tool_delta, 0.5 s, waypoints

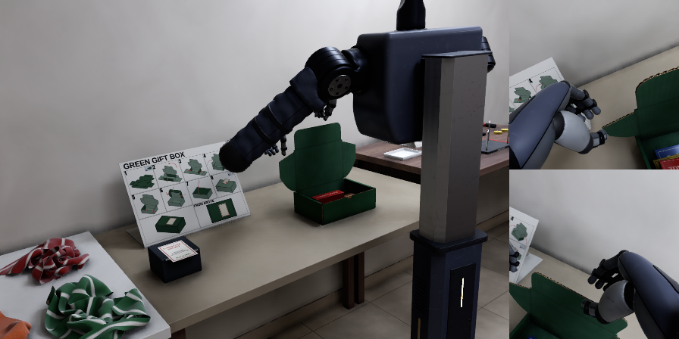R 230 308 1696, -36 93 -6, -58 -17 80, 26, tips 15 27 124, 21 68 125, 4 67 125, -12 68 122, -27 70 109. L 61 408 1594, 20 97 16, 63 0 -77, 26, tips 15 -26 125, 21 -67 125, 5 -68 126, -12 -68 122, -27 -70 109. Base. Camera 658, -2 28 96, 100 7 0

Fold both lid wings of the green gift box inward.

R482496549500500501501t500500500i499500501m500500500r500500500l500500500 L500500500500500500499t500500500i500500500m500500500r500500500l500500500 B500500500
